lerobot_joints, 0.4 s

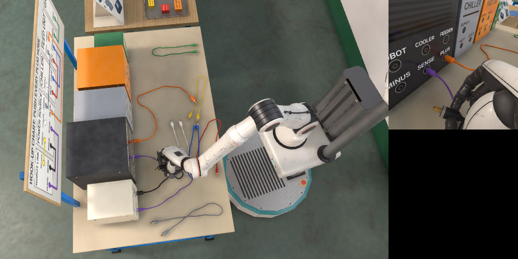R joints -5 38 109 108 -43 2, 709 -73 58, 45 5 -89, 9 -100 -1, 4, tips 25 47 155, 26 82 157, 9 64 89, -15 61 80, -31 59 72. Torso joints 584. Base. Camera 744 395 1683, -15 -35 -93, -94 33 3
{"j1.pos": -5.1, "j2.pos": 38.2, "j3.pos": 109.4, "j4.pos": 108.2, "j5.pos": -42.8, "j6.pos": 2.2, "grip.pos": 3, "thumb_x.pos": 24.8, "thumb_y.pos": 47.2, "thumb_z.pos": 154.5, "index_x.pos": 26.2, "index_y.pos": 82.1, "index_z.pos": 157.1, "middle_x.pos": 9.3, "middle_y.pos": 63.6, "middle_z.pos": 89.3, "ring_x.pos": -14.6, "ring_y.pos": 60.8, "ring_z.pos": 79.7, "little_x.pos": -31.1, "little_y.pos": 59.1, "little_z.pos": 72.2, "t1.pos": 584.5, "forward.pos": 0.0, "left.pos": 0.0, "turn_left.pos": 0.0}

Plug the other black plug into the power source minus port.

{"j1.pos": -7.3, "j2.pos": 42.8, "j3.pos": 102.2, "j4.pos": 120.1, "j5.pos": -50.8, "j6.pos": 3.0, "grip.pos": 0, "thumb_x.pos": 27.8, "thumb_y.pos": 63.9, "thumb_z.pos": 147.3, "index_x.pos": 28.6, "index_y.pos": 66.7, "index_z.pos": 149.3, "middle_x.pos": 9.3, "middle_y.pos": 62.9, "middle_z.pos": 90.0, "ring_x.pos": -14.5, "ring_y.pos": 60.4, "ring_z.pos": 79.7, "little_x.pos": -30.3, "little_y.pos": 58.7, "little_z.pos": 72.5, "t1.pos": 584.5, "forward.pos": 0.0, "left.pos": 0.1, "turn_left.pos": 0.0}
